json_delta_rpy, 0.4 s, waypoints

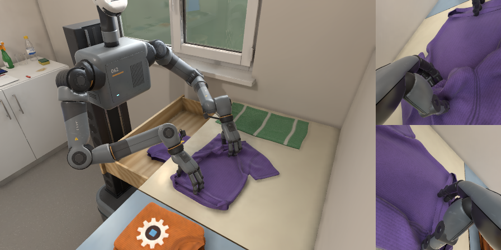R 528 -95 151, 0 -10 -99, 100 -5 1, 96, tips 18 -8 122, 29 106 123, 6 107 124, -18 107 121. L 561 164 150, 0 0 -100, -87 50 0, 43, tips 17 -17 123, 26 -76 125, 6 -76 124, -15 -70 121. Base. Camera 956 -645 911, -51 65 -57, 80 61 -2

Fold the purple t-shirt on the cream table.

{"right": {"position": {"x": -0.4, "y": 1.0, "z": -3.2}, "rotation": {"roll": 0.3, "pitch": -0.7, "yaw": 0.0}, "thumb": {"thumb_x": 2.2, "thumb_y": 0.0, "thumb_z": -0.2}, "index": {"index_x": -0.3, "index_y": 0.1, "index_z": 0.0}, "middle": {"middle_x": 0.0, "middle_y": -0.3, "middle_z": -0.4}, "ring": {"ring_x": 0.3, "ring_y": -0.6, "ring_z": -0.1}}, "left": {"position": {"x": -0.6, "y": 1.5, "z": -3.4}, "rotation": {"roll": 0.0, "pitch": 0.2, "yaw": 0.2}, "grip": 0.43, "thumb": {"thumb_x": -0.1, "thumb_y": 0.0, "thumb_z": 0.9}, "index": {"index_x": -0.1, "index_y": 1.5, "index_z": 0.0}, "middle": {"middle_x": 0.0, "middle_y": 1.9, "middle_z": 0.0}, "ring": {"ring_x": -0.1, "ring_y": 0.6, "ring_z": 0.0}}}
